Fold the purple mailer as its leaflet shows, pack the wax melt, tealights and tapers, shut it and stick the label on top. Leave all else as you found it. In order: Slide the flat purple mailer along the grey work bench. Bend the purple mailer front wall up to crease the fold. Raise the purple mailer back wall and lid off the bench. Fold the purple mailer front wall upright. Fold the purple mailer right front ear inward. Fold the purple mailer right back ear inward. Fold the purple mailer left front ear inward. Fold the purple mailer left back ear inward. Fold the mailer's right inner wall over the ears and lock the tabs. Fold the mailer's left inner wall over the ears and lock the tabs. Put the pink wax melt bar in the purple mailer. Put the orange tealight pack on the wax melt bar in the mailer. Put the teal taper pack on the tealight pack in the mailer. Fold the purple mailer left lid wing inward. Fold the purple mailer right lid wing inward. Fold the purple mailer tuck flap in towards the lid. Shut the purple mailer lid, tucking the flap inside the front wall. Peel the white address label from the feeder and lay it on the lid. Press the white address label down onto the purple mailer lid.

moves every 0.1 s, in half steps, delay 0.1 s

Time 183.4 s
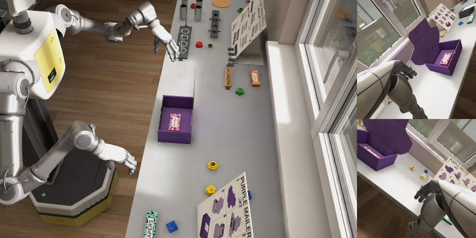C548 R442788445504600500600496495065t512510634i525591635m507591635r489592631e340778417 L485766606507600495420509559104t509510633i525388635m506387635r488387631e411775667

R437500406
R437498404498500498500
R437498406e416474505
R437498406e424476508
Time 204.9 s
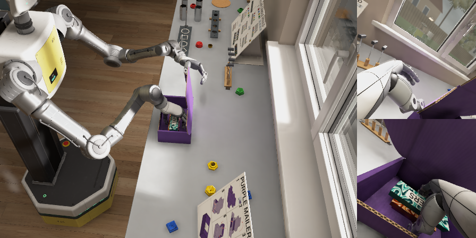C548 R500813533501600500600499492067t512509634i525592635m507592635r488593632e416783471 L523780572506537407400500494047t514479634i524417636m506416635r489416632e413792637

L473500449500510500500t499505500
Rt501504501 L480496446t500502501i500502500r500501500
L484488445500502496500t500497501i500505500m500504501r500505500
L487480447499500492500i500506499m500505500
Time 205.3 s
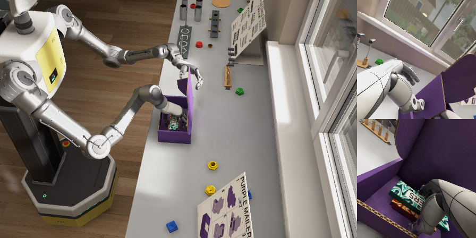C548 R500813533501600500600499492067t512509634i525593635m507592635r488593632e416783471 L518780564500537407400500500048t513481634i524417636m506416635r489416632e413793634

Rm500503501 L491482453499500492500t501495500i500506500m500505500r500505500
L498492460t501495500i500502500m500506500r500505500
Ri501500500 L503498468t501495500i500499500r500506500
L503498474t500498500i500502500m500501500r500506500
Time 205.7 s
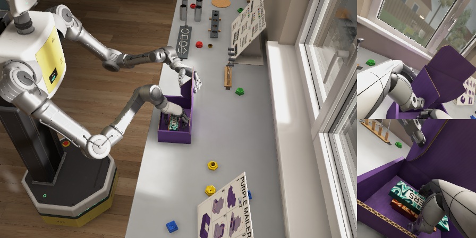C548 R500813533500600500600500492067t512510634i525593636m506592635r488593632e417783471 L517777554501537407400505501036t514475634i525423636m506423636r489422632e413795628

L504498479500498498500t501489497i500508498m500502498r500503499
Rt500503500 L504498481t502479494i499514497m500505498r500504499
L505498485t502474491i499514496m500506497r500505499
Rm501504502 L505498487t501481494i499512497m500505499r500503499
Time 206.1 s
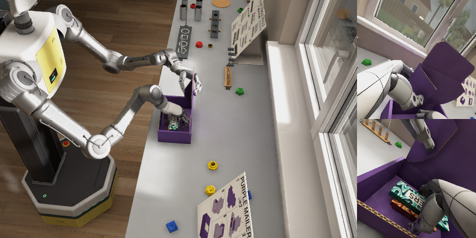C548 R500813533500600500600500492067t512510634i525593636m506592635r488593632e417783471 L518777551502537407400506500024t516467633i524428634m506426634r489426631e414795625

L505500489500500498500t499488496i499513497m500506499r500503499
Rt500502499 L503498490t498494499i499512497m500505500
Ri499500500m501504501 L503498490t498493498i499512497m500505500
L505500487t498490496i499513496m500505499
